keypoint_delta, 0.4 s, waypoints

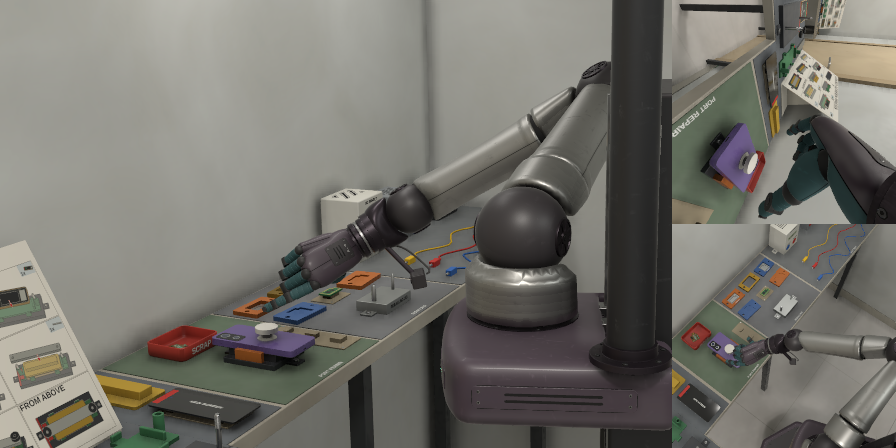R -95 524 1667, -69 58 44, -54 1 -84, 72, tips 15 -12 123, 16 105 123, 7 43 74, -10 40 66, -21 39 59. Camera 638, -1 24 97, 100 4 0

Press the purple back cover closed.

R503497499497499497502499504t500500500i500500500m500500500r500500500l500499499
